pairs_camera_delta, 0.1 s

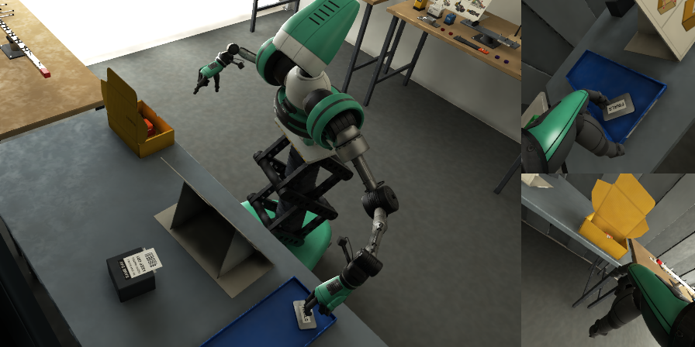R -247 -375 2032, -27 76 59, -76 20 -62, 72, tips 15 -12 123, 15 105 123, 6 43 74, -10 41 66, -21 39 59. L 186 392 1341, -1 68 74, 92 -28 27, 81, tips 15 1 124, 24 -95 125, 6 -95 125, -10 -40 66, -21 -39 59. Base. Camera 2059, 12 -71 -70

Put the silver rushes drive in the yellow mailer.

R: position x=+0 y=+0 z=+0 grip=+1 thumb thumb_x=+0 thumb_y=+0 thumb_z=+0 middle middle_x=+0 middle_y=+0 middle_z=+0 little little_x=+0 little_y=+0 little_z=+0 | L: position x=-27 y=+3 z=-1 rotation rx=-2.7 ry=+2.2 rz=+8.0 grip=-10 thumb thumb_x=+0 thumb_y=-5 thumb_z=+0 index index_x=+0 index_y=+3 index_z=+1 middle middle_x=+0 middle_y=+2 middle_z=+0 ring ring_x=+0 ring_y=+0 ring_z=+0 little little_x=+0 little_y=+0 little_z=+0 | base forward=+0 left=+0 turn_left=+0.0
